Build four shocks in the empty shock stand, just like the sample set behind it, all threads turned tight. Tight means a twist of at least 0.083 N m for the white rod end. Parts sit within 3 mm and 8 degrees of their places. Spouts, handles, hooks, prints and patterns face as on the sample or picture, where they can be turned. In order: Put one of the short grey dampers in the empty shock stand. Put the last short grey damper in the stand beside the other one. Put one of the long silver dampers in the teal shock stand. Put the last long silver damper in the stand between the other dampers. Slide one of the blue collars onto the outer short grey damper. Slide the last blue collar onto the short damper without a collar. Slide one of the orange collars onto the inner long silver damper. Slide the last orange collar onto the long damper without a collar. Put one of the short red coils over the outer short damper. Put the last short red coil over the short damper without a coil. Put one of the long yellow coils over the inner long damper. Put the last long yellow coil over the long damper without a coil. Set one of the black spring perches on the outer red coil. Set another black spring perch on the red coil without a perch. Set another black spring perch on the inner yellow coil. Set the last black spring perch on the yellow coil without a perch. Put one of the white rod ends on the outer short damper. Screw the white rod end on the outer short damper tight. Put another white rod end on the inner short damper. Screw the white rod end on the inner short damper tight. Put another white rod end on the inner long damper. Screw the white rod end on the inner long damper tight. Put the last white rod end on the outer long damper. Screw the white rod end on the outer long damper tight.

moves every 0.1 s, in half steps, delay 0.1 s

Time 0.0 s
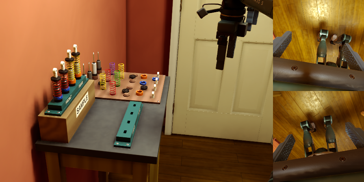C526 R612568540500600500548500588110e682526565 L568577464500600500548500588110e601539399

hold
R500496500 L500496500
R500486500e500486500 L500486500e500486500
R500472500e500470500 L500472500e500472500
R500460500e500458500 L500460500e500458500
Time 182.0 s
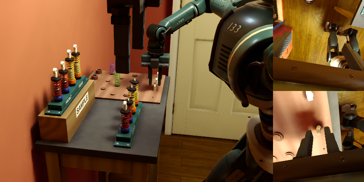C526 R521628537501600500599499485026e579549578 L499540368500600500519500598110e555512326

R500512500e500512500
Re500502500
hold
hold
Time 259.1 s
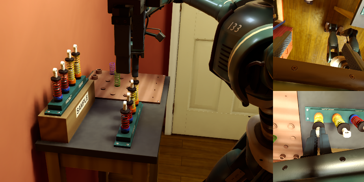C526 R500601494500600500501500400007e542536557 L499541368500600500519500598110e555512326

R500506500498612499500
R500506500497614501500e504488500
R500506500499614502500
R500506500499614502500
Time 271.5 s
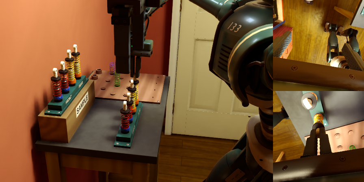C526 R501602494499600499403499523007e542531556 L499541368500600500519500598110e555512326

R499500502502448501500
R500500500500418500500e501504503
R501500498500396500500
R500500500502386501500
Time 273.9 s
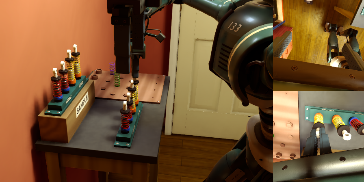C526 R501602495499600499508499400007e542537558 L499541368500600500519500598110e555512326

R500500500500616500500
R498500499498616499500
R498500499499618502500e502484496
R500500500499616502500
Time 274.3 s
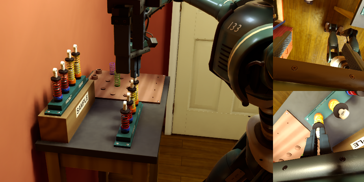C526 R501602494499600499432499427007e542534557 L499541368500600500519500598110e555512326

R500500500499618502500
R499500502497616501500
R497500501500610500500e501484494
R497500501500570500500
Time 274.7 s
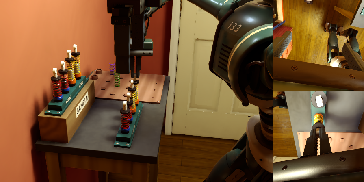C526 R501602495499600499400499501007e542532557 L499541368500600500519500598110e555512326

R498500499500528500500
hold
hold
R500500500501476503517
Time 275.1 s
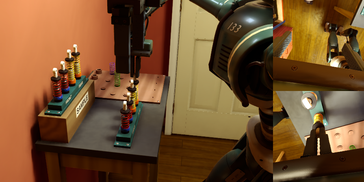C526 R500602494499600499403500523007e542530556 L499541368500600500519500598110e555512326

R500500500501448503500
R500500500500418500500
R500500500500396500500
R500500500500386500500e500510504
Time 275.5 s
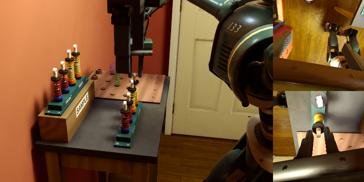C526 R500602494499600499402499480024e542532557 L499541368500600500519500598110e555512326

R500500500500384500500
R500500500500384500500
R502500501500384500500
R500500500500384500500e499508502
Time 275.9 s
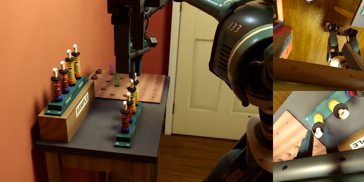C526 R501602494499600498449498414024e542534557 L499541368500600500519500598110e555512326

R500500500500384500500
R500500500500384500500
R500500500500384500500
R500500500500384500500e499506502
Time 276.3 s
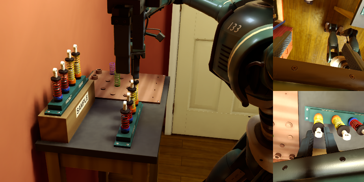C526 R501602495500600498529498404024e542537558 L499541368500600500519500598110e555512326

R500500500500384500500
R500500500500384500500
R500500500500396500476
R500500500500454500500
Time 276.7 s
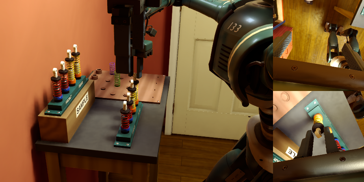C526 R501601494501600499590499457024e541539558 L499541368500600500519500598110e555512326

R500500500500520500500e501490498
R500500500500574500500
R500500500500604500500
R500500500500614500500
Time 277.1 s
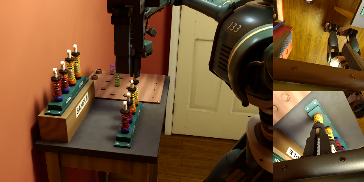C526 R501602494501600499580499439007e541538558 L499541368500600500519500598110e555512326

R500500500500616500500
R500500500500618500500e503488499
R500500500500618500500
R500500500500618500500
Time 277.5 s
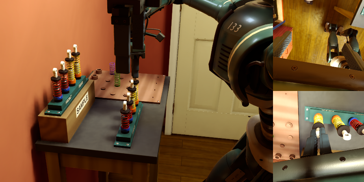C526 R501602495500600498508498400007e542537558 L499541368500600500519500598110e555512326

R500500500500616500500e502486496
R500500500502616501500
R500500500502616501500
R500500500500616500500
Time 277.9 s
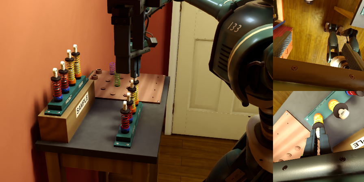C526 R501602494499600499432498427007e542534557 L499541368500600500519500598110e555512326

R499500502500616500500e502484496
R499498502500616500500
R500498500500610500500
R500500500500572500500
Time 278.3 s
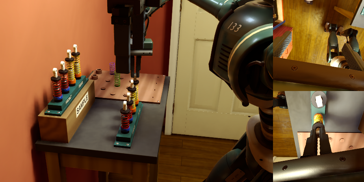C526 R501602494499600499400499501007e543531557 L499541368500600500519500598110e555512326

hold
hold
hold
R500500500502476501517
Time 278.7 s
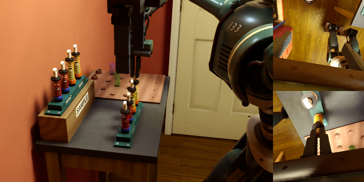C526 R501602494499600499403499522007e543531556 L499541368500600500519500598110e555512326

R500500500502448501500
R500500500502418501500
R500500500500398500500e501506503
R500500500501386498500
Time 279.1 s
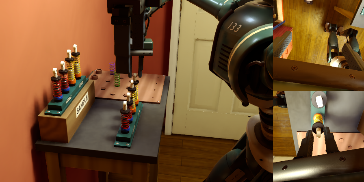C526 R501602494498600499402498480024e542532557 L499541368500600500519500598110e555512326

R499498502502384501500
R500500500502384501500
R500502500502384501500
R500500500502384501500e499508502
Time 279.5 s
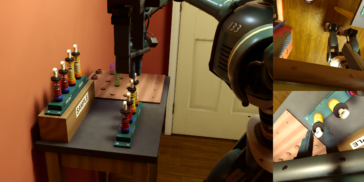C526 R501601495498600499449498414024e542534557 L499541368500600500519500598110e555512326

R500500500500382500500
R500500500500382500500
R500502500502384501500
R500500500502384501500e498504499
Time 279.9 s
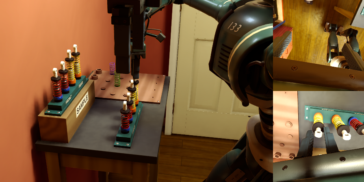C526 R500602495498600498530499404024e542537558 L499541368500600500519500598110e555512326

R500500500500384500500
R500500500500384500500
R500500500502394501476
R500500500502454501500
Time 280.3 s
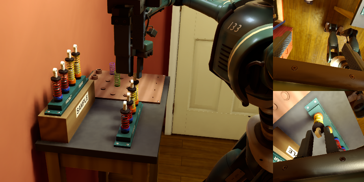C526 R500602494499600498590500457024e542539559 L499541368500600500519500598110e555512326

R500500500500522500500
R500500500498576499500e503488499
R500500500498604499500
R500500500498614499500
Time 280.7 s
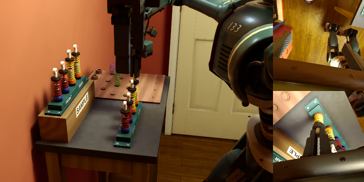C526 R500602495499600498579500439007e542538559 L499541368500600500519500598110e555512326

R500500500500616500500
R500500500500616500500e500486496
R500500500498618499500
R500500500498618499500
